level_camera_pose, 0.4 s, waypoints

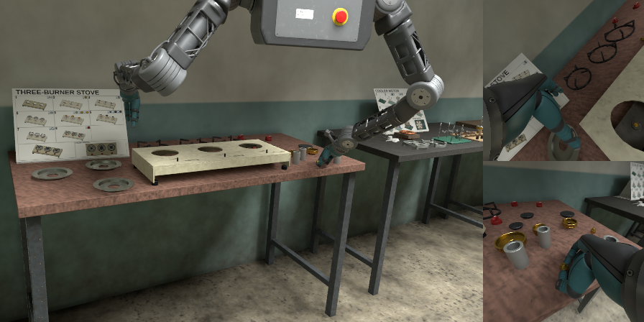R 360 494 1733, -50 86 10, 19 0 98, 4, tips 18 33 106, 18 60 107, 6 44 68, -10 41 60. L -388 311 1555, 0 100 0, 19 0 -98, 96, tips 15 12 123, 21 -106 124, 4 -106 125, -13 -107 122. Base. Camera 490, 2 27 96, 100 -6 0
R590623683450586510519500598004t500500500i500500500m500500500r500500500 L403578639500600500519500402096t500500500i500500500m500500500r500500500 B500500500

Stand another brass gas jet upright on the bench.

R590624683451586510519500598016t499491502i499510501m500499503r500499502
